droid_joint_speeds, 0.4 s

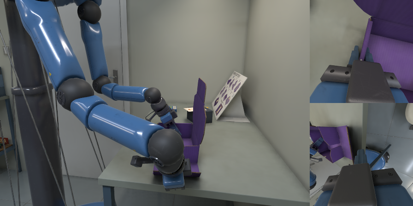R joints 30 26 57 37 -98 -36, 538 -328 45, 10 63 -77, 14 -78 -61, 0. L joints -25 3 89 -22 -68 34, 534 89 28, 52 15 -84, 11 -99 -10, 19. Torso joints 756. Base. Camera 544 -873 412, -12 96 -24, 99 12 0

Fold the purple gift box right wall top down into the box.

[-0.05, -0.05, -0.01, 0.04, 0.11, 0.02, 1.00, 0.00, 0.00, 0.00, 0.00, 0.00, 0.00, 0.82, 0.000, 0.000, 0.000, 0.000]
